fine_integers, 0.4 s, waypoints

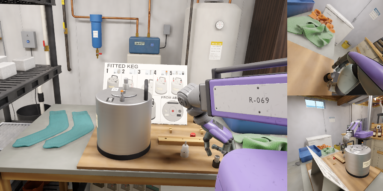R 458 112 62, 0 0 -100, -26 -96 0, 36, tips 14 22 122, 24 73 123, 6 72 122, -9 31 78, -18 32 70. Base. Camera -218 324 490, 94 7 -32, 8 -100 3
45818,11199,6181,31135,-4194,40,3604,1441,2190,12176,2357,7338,12266,571,7249,12227,-854,3128,7839,-1794,3227,7004,0,0,0

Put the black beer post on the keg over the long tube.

45791,11206,3086,31143,-4185,40,3632,1367,2179,12172,2355,7382,12262,569,7255,12224,-855,3114,7783,-1776,3251,7072,6,12,2
